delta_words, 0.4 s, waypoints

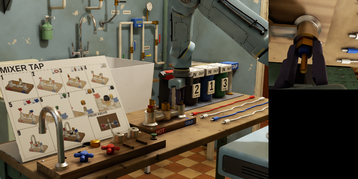R 181 331 1414, 0 100 0, 48 0 88, 23. Base. Camera 399, 0 20 98, 100 0 0

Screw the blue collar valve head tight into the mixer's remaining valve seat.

R right 6 near 8 cw 50 close 9 B500500500
